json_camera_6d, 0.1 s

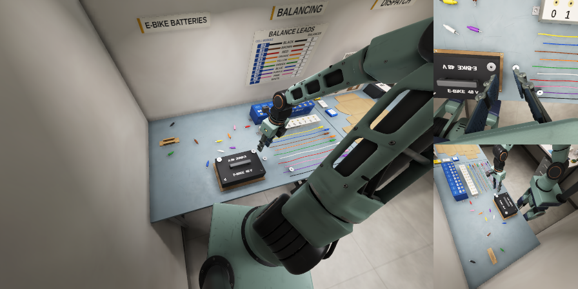R 235 5 725, 0 56 83, 83 -46 31, 38. Base. Camera 753, 0 -56 -83
{"arm": {"position": [0.235, 0.005, 0.725], "rotation": [-0.557, -0.689, 0.463, 0.830, -0.463, 0.310], "gripper": 0.038}, "base": [0.000, 0.000, 0.000]}

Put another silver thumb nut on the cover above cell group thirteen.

{"arm": {"position": [0.244, 0.005, 0.726], "rotation": [-0.823, -0.472, 0.317, 0.568, -0.683, 0.459], "gripper": 0.038}, "base": [0.000, 0.000, 0.000]}
